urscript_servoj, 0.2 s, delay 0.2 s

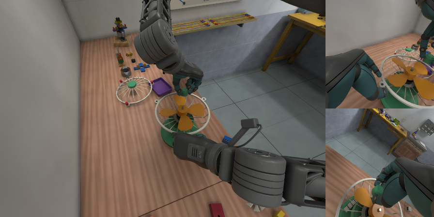R joints 68 20 -90 89 102 -97 -113, 372 -36 204, 1 0 -100, -100 -6 -1, 18, tips 15 29 124, 24 62 125, 6 62 125, -10 43 56. L joints 1 33 -21 106 71 -57 1, 426 105 159, -30 -57 -76, -88 47 0, 19, tips 15 -24 125, 15 -71 126, 7 -45 65, -10 -42 58. Torso joints 485. Base. Camera 568 296 560, -21 -61 -76, -94 34 -1
servoj([1.1788, 0.3543, -1.5671, 1.5606, 1.7862, -1.6973, -1.9713]) # right
rq_move(206) # right
set_thumb([0.015, 0.029, 0.124]) # right
set_index([0.024, 0.062, 0.125]) # right
set_middle([0.006, 0.062, 0.125]) # right
set_ring([-0.010, 0.043, 0.056]) # right
servoj([0.0228, 0.5737, -0.3627, 1.8531, 1.2378, -1.0010, 0.0151]) # left
rq_move(204) # left
set_thumb([0.015, -0.024, 0.125]) # left
set_index([0.015, -0.071, 0.126]) # left
set_middle([0.007, -0.045, 0.065]) # left
set_ring([-0.010, -0.042, 0.058]) # left
set_torso([0.485])
set_base([0.000, 0.000, 0.0000])

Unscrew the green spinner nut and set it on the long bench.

servoj([1.0622, 0.7373, -1.4958, 1.8760, 1.7791, -1.3519, -1.5043]) # right
rq_move(245) # right
set_thumb([0.016, 0.045, 0.119]) # right
set_index([0.022, 0.053, 0.122]) # right
set_middle([0.006, 0.054, 0.122]) # right
servoj([0.1421, 0.5928, -0.4937, 1.9964, 1.0439, -1.1233, 0.0818]) # left
rq_move(168) # left
set_thumb([0.015, -0.014, 0.124]) # left
set_index([0.015, -0.079, 0.125]) # left
set_middle([0.006, -0.044, 0.073]) # left
set_ring([-0.010, -0.040, 0.065]) # left
